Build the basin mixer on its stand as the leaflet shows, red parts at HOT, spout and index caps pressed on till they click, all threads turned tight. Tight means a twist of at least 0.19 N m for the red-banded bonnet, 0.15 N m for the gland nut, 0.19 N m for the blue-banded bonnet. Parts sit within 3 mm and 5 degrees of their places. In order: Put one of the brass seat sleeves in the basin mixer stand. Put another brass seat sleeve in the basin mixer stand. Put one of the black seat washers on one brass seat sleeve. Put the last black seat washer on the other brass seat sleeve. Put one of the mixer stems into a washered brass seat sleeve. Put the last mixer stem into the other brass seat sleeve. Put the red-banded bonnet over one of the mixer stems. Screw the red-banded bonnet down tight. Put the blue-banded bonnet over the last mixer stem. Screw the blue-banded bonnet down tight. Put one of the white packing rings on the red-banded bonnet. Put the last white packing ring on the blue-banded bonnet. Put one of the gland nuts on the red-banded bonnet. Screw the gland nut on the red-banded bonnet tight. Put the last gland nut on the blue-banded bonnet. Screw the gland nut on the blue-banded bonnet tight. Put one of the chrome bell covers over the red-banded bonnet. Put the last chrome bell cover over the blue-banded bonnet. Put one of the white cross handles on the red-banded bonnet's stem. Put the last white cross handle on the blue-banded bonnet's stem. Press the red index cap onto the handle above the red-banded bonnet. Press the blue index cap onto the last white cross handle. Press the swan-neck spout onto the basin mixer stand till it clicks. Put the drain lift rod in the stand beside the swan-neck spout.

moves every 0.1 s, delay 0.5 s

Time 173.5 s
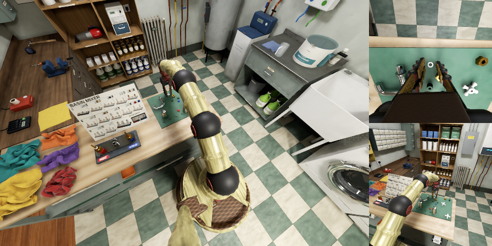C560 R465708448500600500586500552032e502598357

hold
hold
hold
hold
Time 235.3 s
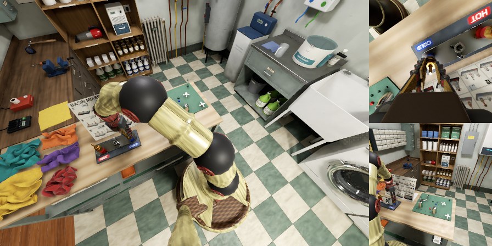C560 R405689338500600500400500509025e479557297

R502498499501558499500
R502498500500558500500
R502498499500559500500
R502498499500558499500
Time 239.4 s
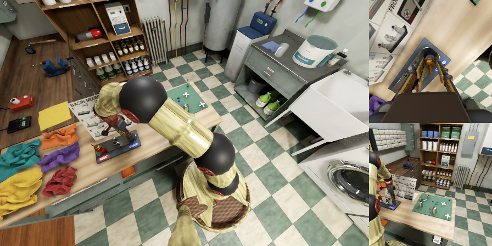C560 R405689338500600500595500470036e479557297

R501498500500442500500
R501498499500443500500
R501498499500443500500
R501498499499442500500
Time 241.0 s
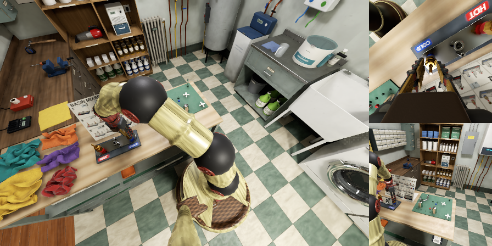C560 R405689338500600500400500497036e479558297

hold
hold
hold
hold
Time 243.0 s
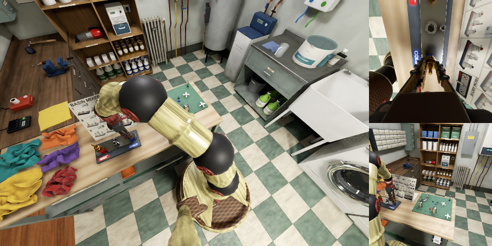C560 R405689338499600500462500593025e479557297

R502498499500558499500
R502498499500558499500
R502498499500558499500
R502498499500557499500
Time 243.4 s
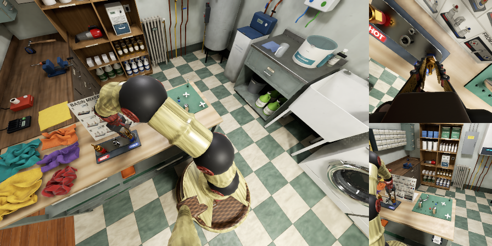C560 R405689338499600500547500588025e479557297

R502498499500557499500
R502498499500558499500
R502498499500558499500
R502498499500558499500
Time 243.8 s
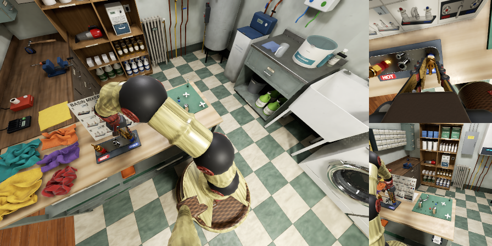C560 R405689338499600500598501520025e479557297

R502498499500557499500
R502498499500554499500
R502498499500543499500
R502498499500529499500
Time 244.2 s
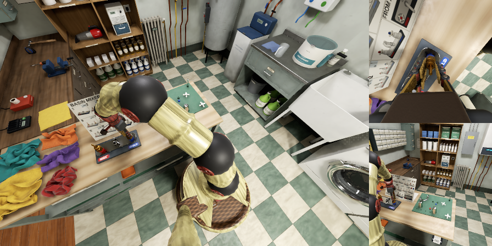C560 R405689338499600500579501438025e479557297

R502498499500514499500
hold
hold
R502498499500500499511
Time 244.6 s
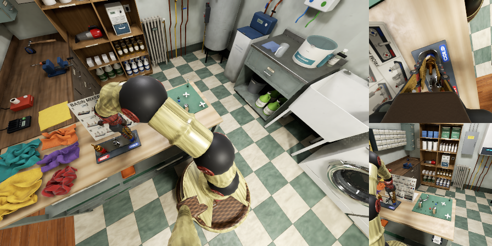C560 R405689338499600500505500400025e479557297

hold
hold
hold
hold
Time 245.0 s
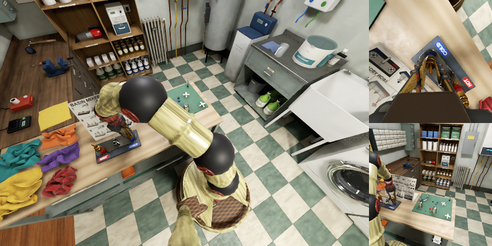C560 R405689338499600500478500402025e479557297

hold
R501498500500498500500
R501498500500486500500
R501498500500471501500
R501498499499457501500
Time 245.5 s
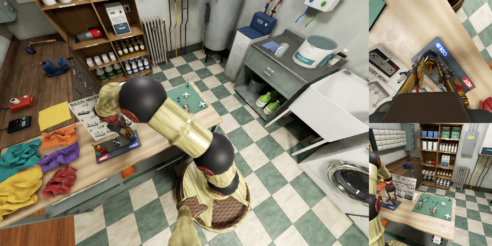C560 R405689338500600500478500402036e479557297

R502498499499447500500
R502498500500443500500
R501498500500442500500
R501498499500442500500
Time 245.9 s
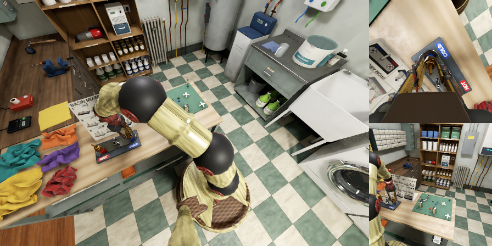C560 R405689338500600500493500400036e479557297

R501498499500443500500
R501498499499443500500
R502498500499442500500
R502498500499442501500
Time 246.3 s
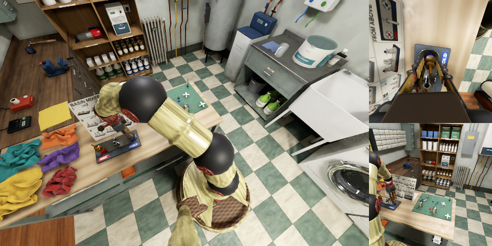C560 R405689338500600500566500425036e479557297

R501498499500443501500
R501498499500443500500
R502498499500442500500
R501498500500442500500
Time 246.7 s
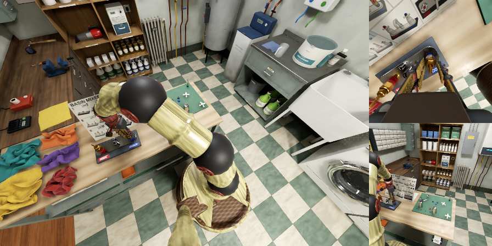C560 R405689338500600500600500503036e479557297

R501498500500442500500
R501498499499442500500
R502498499499443500500
R502498500500443501500
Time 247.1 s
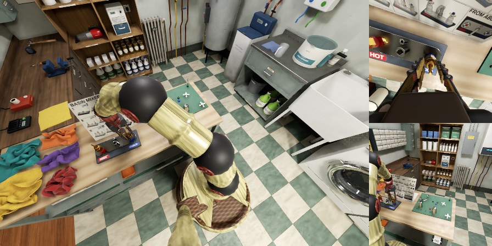C560 R405689338500600500553500585036e479557297

R501498499500442501500
R501498499500442500500
R501498499500443500500
R501498500500443501500
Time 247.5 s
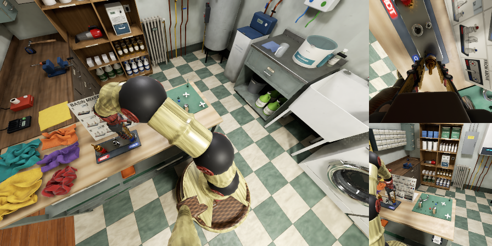C560 R405689338500600499479501598036e479558297

R502498500499445501500
R502498499500457500500
R501498499500472500479
R501498499500486500500
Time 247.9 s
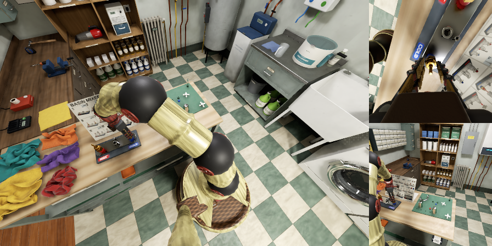C560 R405689338500600500412500547036e479558297

hold
hold
hold
hold
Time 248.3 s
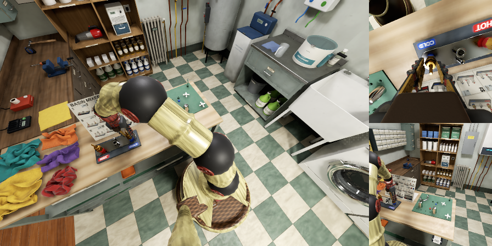C560 R405689338500600500403500477036e479557297

hold
hold
R502498500500502500500
R502498500500513500500
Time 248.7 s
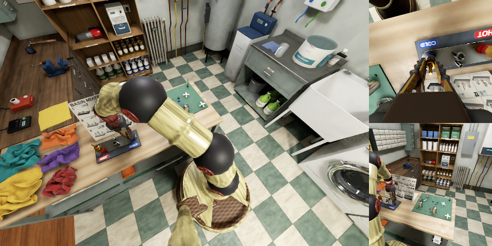C560 R405689338500600500405500470025e479557297

R502498499500526500500
R502498499500540500500
R502498499500550500500
R502498500501554500500
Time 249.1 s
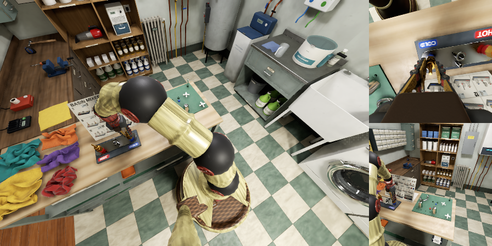C560 R405689338500600500404500470025e479557297

R502498500501555500500
R502498500500555499500
R502498500500555499500
R502498499501555499500
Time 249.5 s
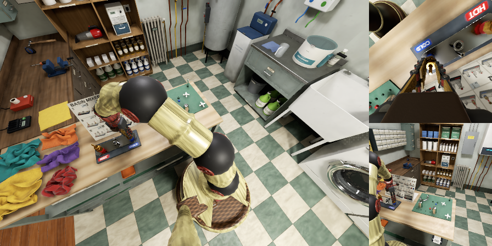C560 R405689338500600500401500516025e479557297

R502498499500554499500
R502498499500554499500
R502498499500555499500
R503498499500555500500
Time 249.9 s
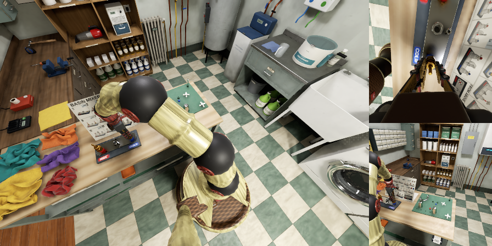C560 R405689338499600500446500584025e479557297

R503498499500555500500
R502498499500554499500
R502498499500551499500
R502498499500540499500
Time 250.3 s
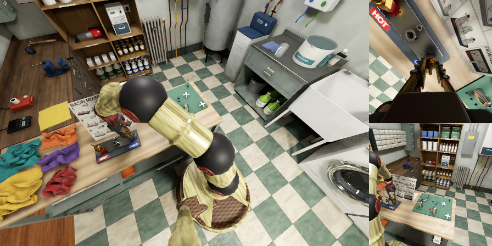C560 R405689338499600500525500597025e479557297

R502498499500527499500
R502498499500514500500
R502499499500506500500
Re494500503
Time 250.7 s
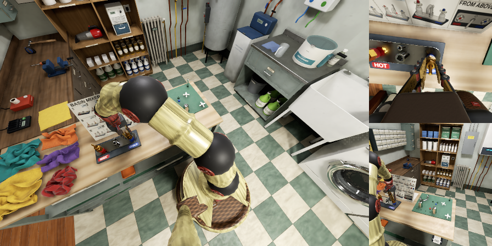C560 R405689338499600500587501549025e479557297

hold
hold
R502499499500507500500
R502499499500512500500
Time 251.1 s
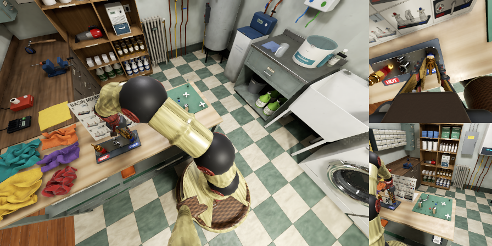C560 R405689338499600500598501519025e479557297

R502499499500513500500
R502499500500511500500
R502498500500507500500
hold
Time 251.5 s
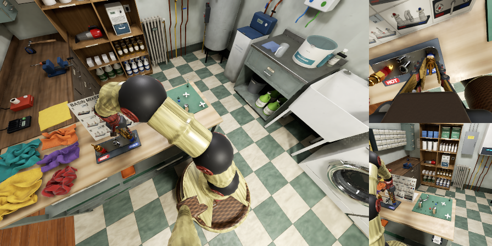C560 R405689338499600500598501517025e479557297

hold
R502498500500502500510
hold
hold
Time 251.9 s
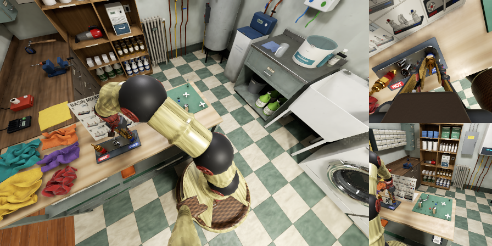C560 R405689338499600500600501503026e479557297

hold
hold
hold
hold
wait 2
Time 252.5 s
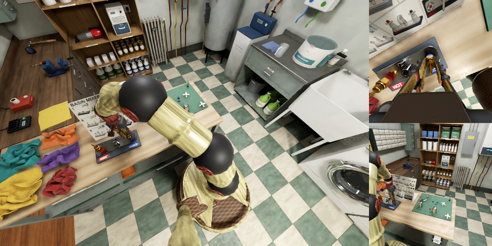C560 R405689338499600500600501502027e479557297

hold
R501486499
R501472500
R502460501501500500500
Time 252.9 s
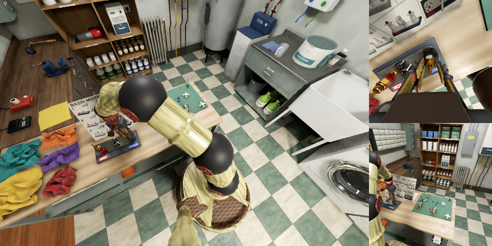C560 R405689338499600500600501501037e479557297

R506456503
R514462511
R524473520499500500526
R536487531
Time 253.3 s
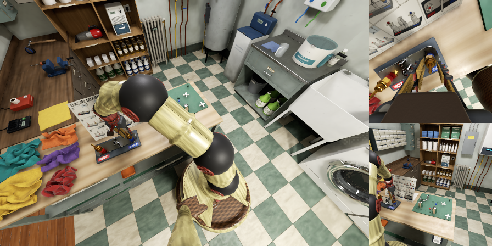C560 R405686338499600500600501501037e480556297

R545495539
R549503542
R549508541
R548514540
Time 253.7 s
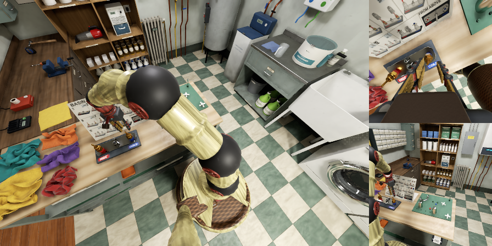C560 R409670342499600501600501501037e487549294

R547516540
R547519540
R547521539
R544523537
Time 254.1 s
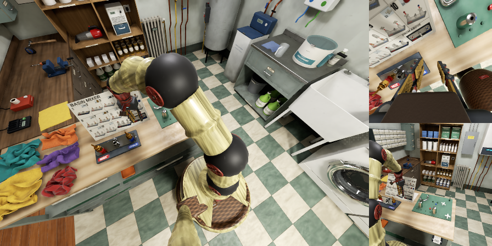C560 R427669358499600499600501501044e496546299

R539522533
R528517523
R518511514
R509504506
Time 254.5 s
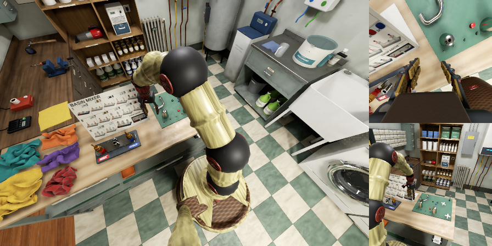C560 R447677376499600499600501501063e502548308

hold
hold
hold
hold
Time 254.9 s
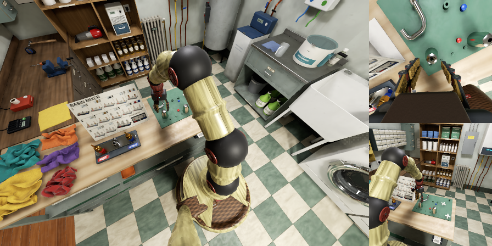C560 R461686388499600499600501501063e506552316

hold
R501499500
hold
R500499499
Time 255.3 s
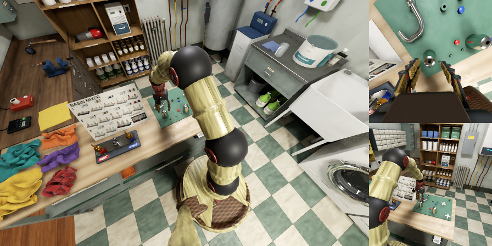C560 R463687389500600500600500501063e506553318

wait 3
R501508500
R500519500
R500528500
R500528500
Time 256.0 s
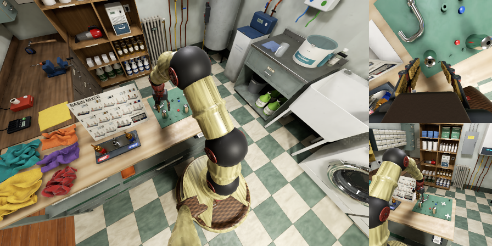C560 R462687389500600500600500501063e506553318

R502522499
R502512499
R502504499
hold
